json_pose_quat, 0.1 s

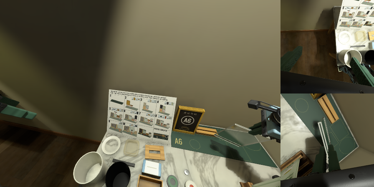R 453 -438 248, 29 -8 -95, 86 -42 30, 7. L 343 421 393, 39 -15 -91, -34 -94 0, 110. Base. Camera 166 10 632, 78 9 -62, 12 -99 0
{"right": {"position": [0.453, -0.438, 0.248], "rotation": [0.114, 0.835, 0.528, 0.102], "gripper": 0.007}, "left": {"position": [0.343, 0.421, 0.393], "rotation": [0.040, 0.962, -0.171, 0.211], "gripper": 0.110}, "base": [0.000, 0.000, 0.000]}

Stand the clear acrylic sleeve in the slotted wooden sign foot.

{"right": {"position": [0.494, -0.404, 0.235], "rotation": [0.147, 0.768, 0.613, 0.110], "gripper": 0.006}}
